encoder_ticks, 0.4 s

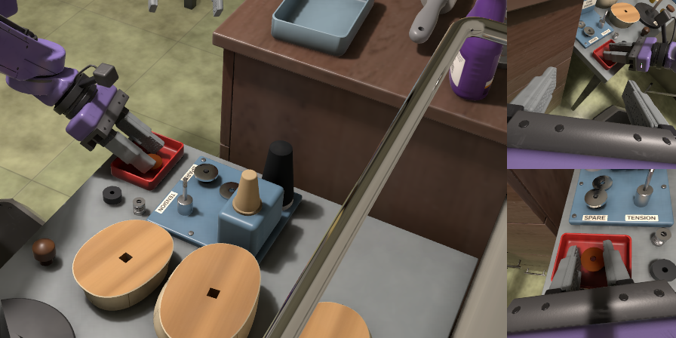R joints 117 -10 51 111 20 66 109, 447 130 25, 71 34 -61, 43 -90 0, 34. L joints 128 139 66 143 86 81 -50, 351 322 158, 58 -59 -56, -64 -76 14, 94. Torso joints 605. Camera 1088 -497 838, -42 59 -68, 78 62 6
3382,1934,2634,3315,2273,2797,3292,34,3502,3624,2799,3680,3022,2965,1474,94,605

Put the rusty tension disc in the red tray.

3381,1934,2633,3316,2271,2798,3293,45,3502,3624,2799,3680,3022,2965,1474,94,605
